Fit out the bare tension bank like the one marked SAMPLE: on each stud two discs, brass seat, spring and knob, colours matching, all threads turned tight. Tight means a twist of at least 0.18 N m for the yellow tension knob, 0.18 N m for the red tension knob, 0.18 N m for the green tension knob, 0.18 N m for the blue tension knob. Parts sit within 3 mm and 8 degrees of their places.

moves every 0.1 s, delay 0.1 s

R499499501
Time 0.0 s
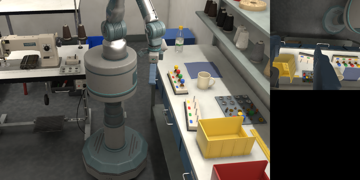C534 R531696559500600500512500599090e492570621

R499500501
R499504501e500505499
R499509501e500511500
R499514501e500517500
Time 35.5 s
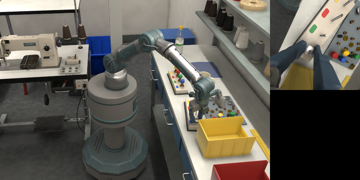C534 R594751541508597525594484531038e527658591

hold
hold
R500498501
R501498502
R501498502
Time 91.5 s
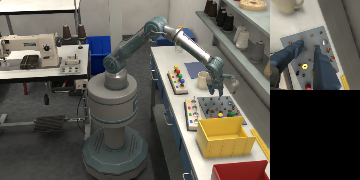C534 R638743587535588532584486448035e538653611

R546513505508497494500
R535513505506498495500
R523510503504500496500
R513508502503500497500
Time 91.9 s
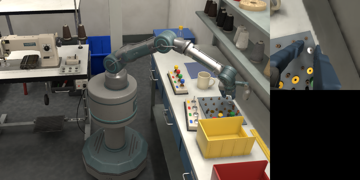C534 R654749588539582541585486449035e549669607

R506505501
R502503501
R500501501
R499501501
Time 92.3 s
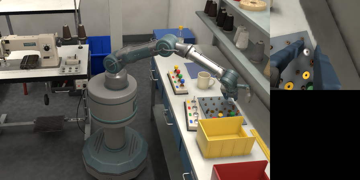C534 R656751589540581543585485449035e550671606

hold
hold
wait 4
R499500501
R499503502
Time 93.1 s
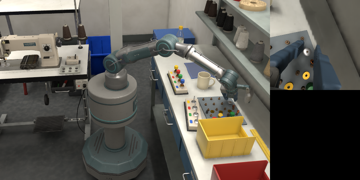C534 R656751588540581542585485449035e550672606

R499505502
R499505501
R499505501
R499506501
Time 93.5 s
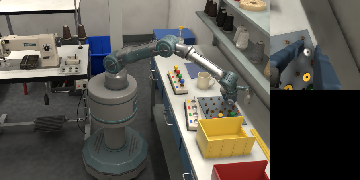C534 R656754589540581543585485449035e551672606

R499505501
R499504501
R498502502
R497501502
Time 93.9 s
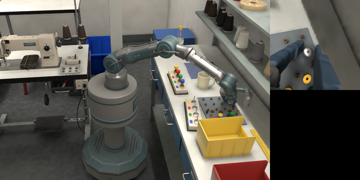C534 R656757589540581543585485449035e551673605

R498499502
hold
R499499501500500499488
hold
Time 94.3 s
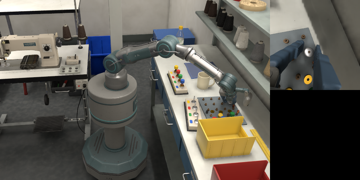C534 R656757589540581543584485449035e551673606

hold
hold
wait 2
R499495501
R499490501
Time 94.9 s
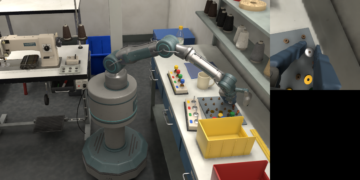C534 R655757589541581543584485449027e551672606

R497483501500498500500
R495479501499495501500
R489481502499490501500
R483485503500484501500
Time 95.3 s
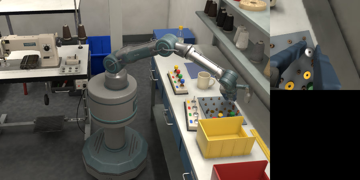C534 R653750589537582545588485455027e550671606

R476488502500478501500
R471490502499473501500
R468491502499470501500
R466492501499468502500
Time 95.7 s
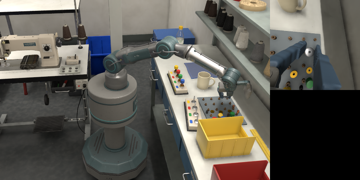C534 R643746589518582554598485490027e551675603

R465493501499467501500
R464493501498467500500
R464493501498467500500
R464493500499467500500
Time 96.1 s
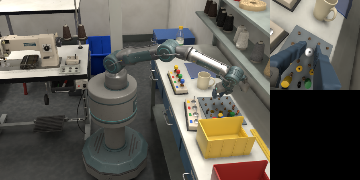C534 R628743589493584554592485536027e552677603

R465494500499467500500
R466493499499467499500
R467493500500466499500
R468493499500466500500
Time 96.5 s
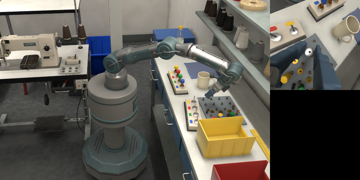C534 R615741588471585544565484575027e552673606

R470494499500467500500
R472493498500467500500
R473494498500467501500
R475494498500467502500
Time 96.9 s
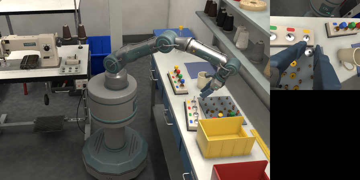C534 R603739587454585526523483596027e549665612

R477494498500467503500
R479494497499467503500
R482495497499469503500
R484496497499471503500
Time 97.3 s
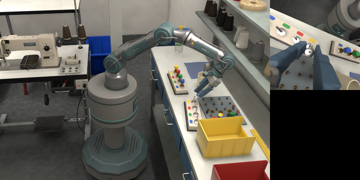C534 R594737585444583501477484596027e546657620

R487498498498475502500
R490499498498480502500
R493499499499486501500
R495501499500491501500
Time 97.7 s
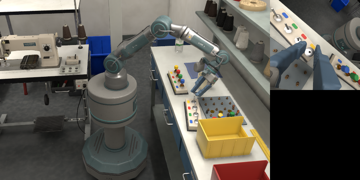C534 R590737584444581482450484585027e542651625

R497501500500495500500
R499502501499498500500
R499501501
hold
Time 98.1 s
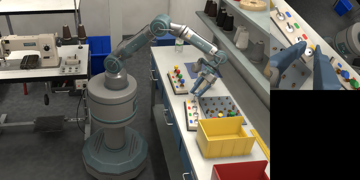C534 R590739584445581479446485583027e542650626

hold
R498499501
hold
hold
hold
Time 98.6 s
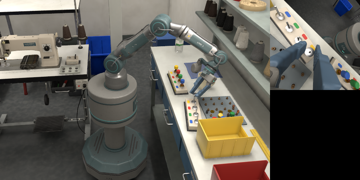C534 R589739584445581479446485583027e542650626

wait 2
R498501500
R497504499
R497505499
R498505500
R499504501
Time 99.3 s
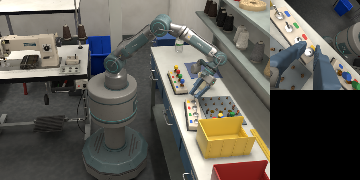C534 R589741583445581479446485583027e542650626

R499504501
hold
hold
hold
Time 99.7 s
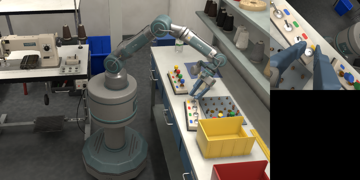C534 R589742583445581479446485583027e543651626

R499502501
R499506501
R499512501
R499515501
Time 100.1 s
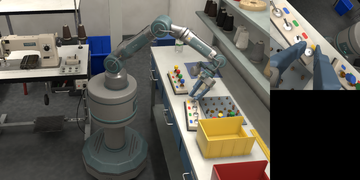C534 R588745583445581479446485583027e543652625

R499513501
R499508500500499500510
R499503501500500500508
R499500501
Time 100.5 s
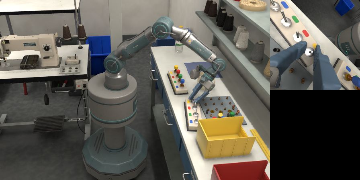C534 R589750583445581479446485583026e545653625

hold
hold
R499499502
R498498502
R498498502
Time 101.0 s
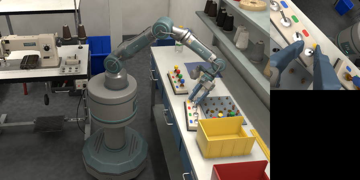C534 R588750584445581479446485583035e545653625

hold
hold
R499493501
R499487501
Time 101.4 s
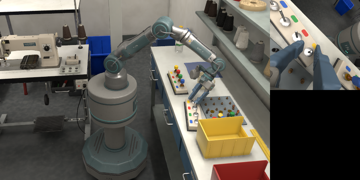C534 R588749584445581479446485583035e544653625

R499479501
R500474501500501499500
R501475501501505499500
R502482501501510499500
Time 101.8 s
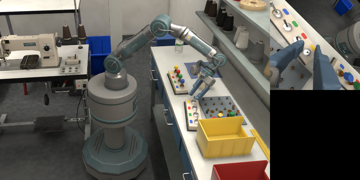C534 R588740584445581481448485584035e542650626

R503490501501517499500
R505494501501523498500
R506497501502528497500
R508498501502530496500
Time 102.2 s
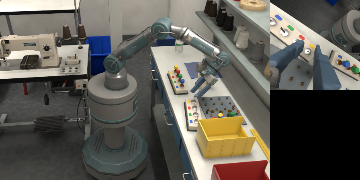C534 R591737584444583500476484596035e544654620

R509500501501531496500
R510501501501532496500
R510501500500533495500
R510502499500532495500
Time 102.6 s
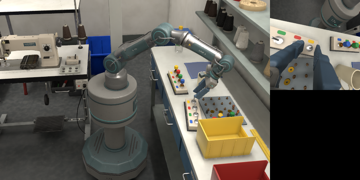C534 R596738584455586525521483596035e543658612

R511502499499532495500
R512503498499532496500
R512502497498532496500
R511503496497532496496
